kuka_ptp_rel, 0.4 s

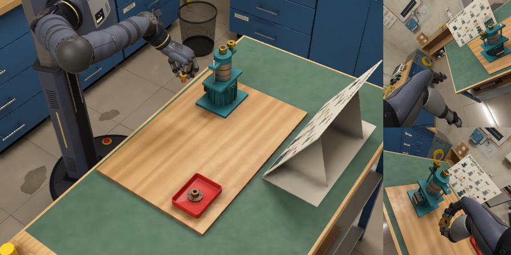R joints 118 48 -116 133 63 -65 82, 458 -134 194, 0 -1 -100, 98 18 0, 19, tips 15 29 124, 23 63 126, 6 64 125, -10 41 58, -22 41 52. L joints 87 87 -50 130 93 -87 34, 392 328 331, 0 0 -100, -99 17 0, 96, tips 15 12 123, 21 -106 124, 4 -106 125, -13 -107 122, -28 -104 102. Torso joints 725. Base. Camera 908 -1399 1261, -23 68 -70, 96 29 -3

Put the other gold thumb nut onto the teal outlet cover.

R: PTP_REL {A1 6.68, A2 1.25, A3 7.03, A4 -9.61, A5 22.39, A6 4.57, A7 -30.50}
R: GRIP(4.0)
R: SET_ring({ring_x 0.1, ring_y 0.6, ring_z -1.2})
R: SET_little({little_x -0.4, little_y 0.9, little_z -1.2})
L: PTP_REL {A1 -0.14, A2 0.01, A3 -0.12, A4 -0.13, A5 -0.11, A6 0.17, A7 -0.14}
